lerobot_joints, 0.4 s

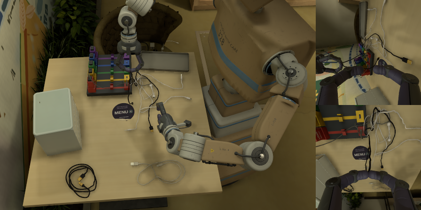R joints 121 2 -115 63 -64 37 -1, 507 -66 200, 10 24 -97, -93 36 0, 0, tips 0 -7 131, 0 7 132. L joints 66 41 -54 81 -67 31 36, 452 121 146, -2 -91 -42, 5 42 -91, 17, tips 0 18 130, 0 -17 131. Torso joints 398. Base. Camera 685 730 1124, -20 -53 -82, -94 34 1
{"right_j1.pos": 121.3, "right_j2.pos": 2.2, "right_j3.pos": -114.9, "right_j4.pos": 63.0, "right_j5.pos": -63.9, "right_j6.pos": 36.9, "right_j7.pos": -0.8, "right_grip.pos": 0, "right_thumb_x.pos": 0.0, "right_thumb_y.pos": -6.7, "right_thumb_z.pos": 131.1, "right_index_x.pos": 0.0, "right_index_y.pos": 6.7, "right_index_z.pos": 132.0, "left_j1.pos": 65.8, "left_j2.pos": 40.7, "left_j3.pos": -53.6, "left_j4.pos": 80.7, "left_j5.pos": -66.6, "left_j6.pos": 31.0, "left_j7.pos": 35.9, "left_grip.pos": 14, "left_thumb_x.pos": 0.0, "left_thumb_y.pos": 17.5, "left_thumb_z.pos": 130.3, "left_index_x.pos": 0.0, "left_index_y.pos": -16.5, "left_index_z.pos": 130.8, "t1.pos": 397.8, "forward.pos": 0.0, "left.pos": 0.0, "turn_left.pos": 0.0}

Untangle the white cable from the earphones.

{"right_j1.pos": 118.6, "right_j2.pos": 14.0, "right_j3.pos": -111.3, "right_j4.pos": 79.8, "right_j5.pos": -63.0, "right_j6.pos": 27.0, "right_j7.pos": 2.4, "right_grip.pos": 0, "right_thumb_x.pos": 0.0, "right_thumb_y.pos": 10.5, "right_thumb_z.pos": 117.3, "right_index_x.pos": 0.0, "right_index_y.pos": -19.1, "right_index_z.pos": 111.1, "left_j1.pos": 65.7, "left_j2.pos": 40.8, "left_j3.pos": -53.6, "left_j4.pos": 80.6, "left_j5.pos": -66.6, "left_j6.pos": 31.1, "left_j7.pos": 35.8, "left_grip.pos": 14, "left_thumb_x.pos": 0.0, "left_thumb_y.pos": 17.5, "left_thumb_z.pos": 130.3, "left_index_x.pos": 0.0, "left_index_y.pos": -16.5, "left_index_z.pos": 130.2, "t1.pos": 397.8, "forward.pos": 0.0, "left.pos": 0.0, "turn_left.pos": 0.0}
